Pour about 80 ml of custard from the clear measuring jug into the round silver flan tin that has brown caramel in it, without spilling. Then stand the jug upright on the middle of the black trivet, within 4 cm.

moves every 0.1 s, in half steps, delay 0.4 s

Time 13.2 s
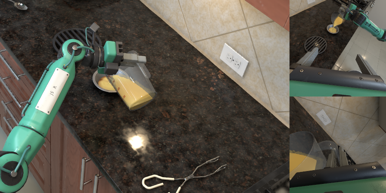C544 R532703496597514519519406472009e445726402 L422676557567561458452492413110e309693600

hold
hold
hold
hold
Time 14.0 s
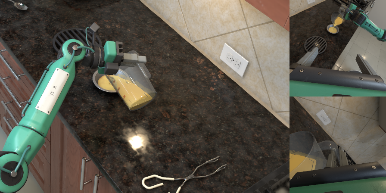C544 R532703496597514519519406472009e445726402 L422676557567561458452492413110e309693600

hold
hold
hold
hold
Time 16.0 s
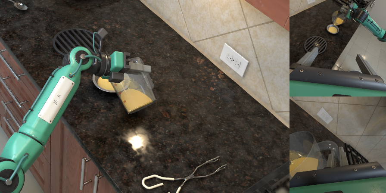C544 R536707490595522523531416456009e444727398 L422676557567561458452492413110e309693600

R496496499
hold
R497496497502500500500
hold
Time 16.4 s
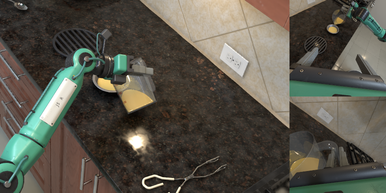C544 R537707488594525524534419452009e443727397 L422676557567561458452492413110e309693600

hold
R498496500
hold
hold
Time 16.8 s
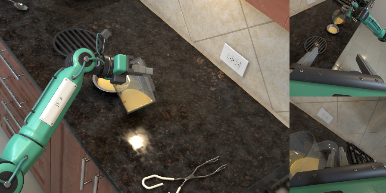C544 R537707488594525524534420451009e443727397 L422676557567561458452492413110e309693600

hold
hold
R499498496503500503500
R502498492507500504500
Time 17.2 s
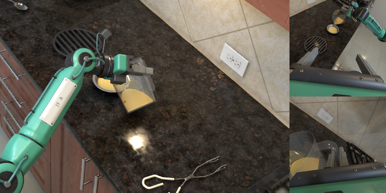C544 R537707488594525524534420451009e443727397 L422676557567561458452492413110e309693600

R505496489513500507500
R507496485516500512500
R508494483521502515500
R507492485525502518500e505494497
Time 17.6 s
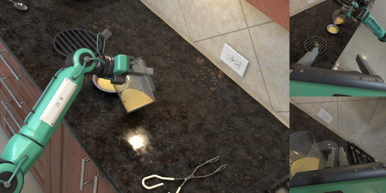C544 R537707488593526525535421450009e443727397 L422676557567561458452492413110e309693600

R504490491529500519500e504496501
R501488496529500519500
R493488505529500519500
R489488512528500521500
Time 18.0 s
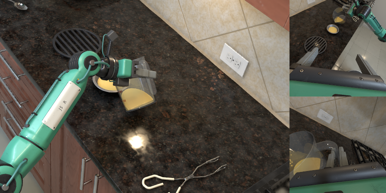C544 R539707485591531528542432440009e443727396 L422676557567561458452492413110e309693600

R483492521528500521500
R477496528529502519500
R470504540529502519500
R464510551528500521500
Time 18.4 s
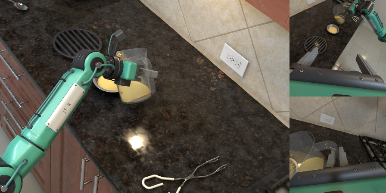C544 R539705485586537536551453428009e443727397 L422676557567561458452492413110e309693600

R455520562526500520500
R447528570525500518500
R444528576521500515500
R444522577518500512500
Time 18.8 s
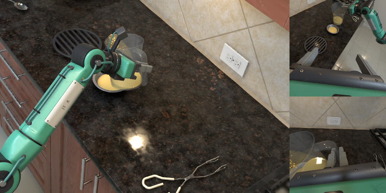C544 R535706493580541544555477420009e441730403 L422676557567561458452492413110e309693600

R444514577512500509500
R444508577509498506500
R446500578
R446498576
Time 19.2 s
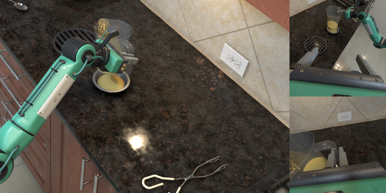C544 R525711507575542550557496418009e433736415 L422676557567561458452492413110e309693600

R444498577502500502500
R444502577
R446510574
R450524569
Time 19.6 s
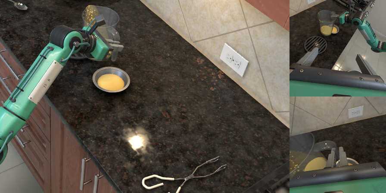C544 R513713526573542553558503418009e427738428 L422676558567561458452492413110e309693600

R459538552e475500529
R472544535e481504512
R487536513
R496524501
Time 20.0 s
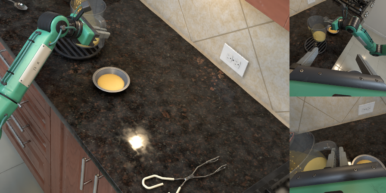C544 R501715544573542553557503418009e420738441 L422676558567561458452492413110e309693600

R499510496
hold
R498496498
L498498498
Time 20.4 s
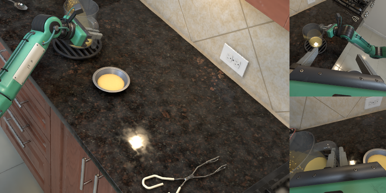C544 R496723551573542553558503418009e415739445 L422676558567561457452492413110e309693600

R499498496
R499500496
R499504496
R499506496
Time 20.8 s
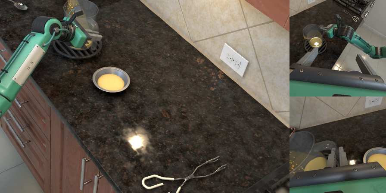C544 R496725551573543553558503418009e415739445 L422676558567561457452492413110e309693600

R498506498
R498496498
hold
R500496498
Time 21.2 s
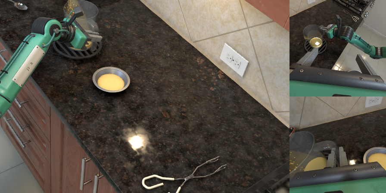C544 R496726551573542553558503418009e414739444 L422676558567561457452492413110e309693600

hold
hold
hold
R499498496500500500523
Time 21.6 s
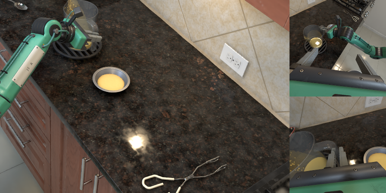C544 R496726551573542554558503418009e414739444 L422676558567561457452492413110e309693600

hold
R500498498500502500500
R500498498
R498498498
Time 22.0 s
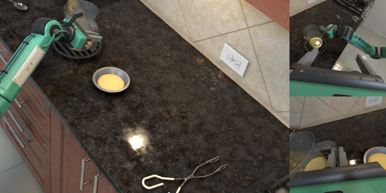C544 R496726551573542554558504418009e414739444 L422676558567561457452492413110e309693600

R494494492
R485490486
R476484478
R467480474
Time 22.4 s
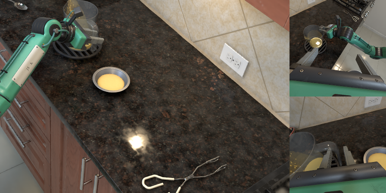C544 R496726551574542553557503418032e414739445 L422676558567561458452492413110e309693600

R461476471
R460474468
R452470460
R443464454500500500540
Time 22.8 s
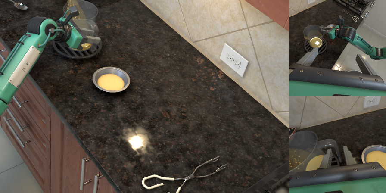C544 R493724548574542553557503418032e412741443 L422676558567561457452492413110e309693600

R435460451500500500540
R433458450500500498540e478514479
R441464454500500500540
R452470460500500500527
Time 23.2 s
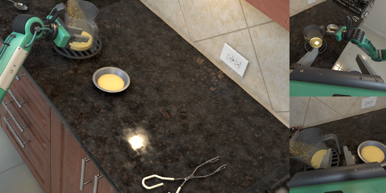C544 R483718541573542553557504418036e408744439 L422676558567561457452492413110e309693600

R465478474
R477486483
R490492492
R497496495
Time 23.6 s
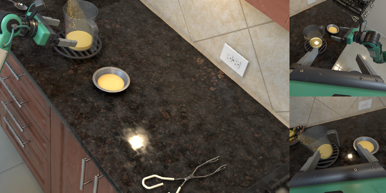C544 R469710531573542553557503418110e402748435 L422676558567561457452492413110e309693600

hold
hold
hold
hold
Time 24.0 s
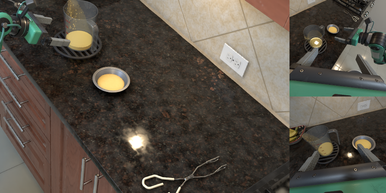C544 R465708528574542553557503418110e399749434 L422676558567561457452492413110e309693600

hold
hold
hold
hold
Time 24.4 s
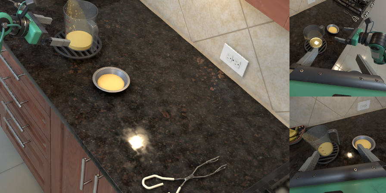C544 R465708528574542553557503418110e399749434 L422676558567561457452492413110e309693600

hold
hold
hold
hold
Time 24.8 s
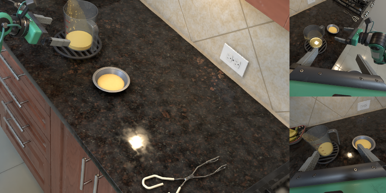C544 R465708528574542553557503418110e399749434 L422676558567561457452492413110e309693600

hold
hold
hold
hold
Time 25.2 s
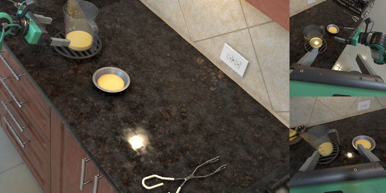C544 R465708528574542553557503418110e399749434 L422676558567561457452492413110e309693600

hold
hold
hold
hold
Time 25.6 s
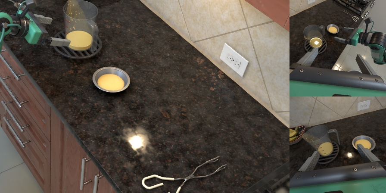C544 R465708528574542553557503418110e399749434 L422676558567561457452492413110e309693600

hold
hold
hold
hold
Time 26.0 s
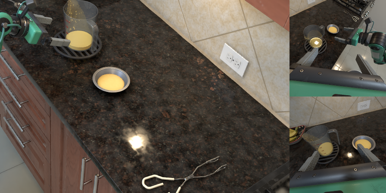C544 R465708528574542553557503418110e399749434 L422676558567561457452492413110e309693600

done
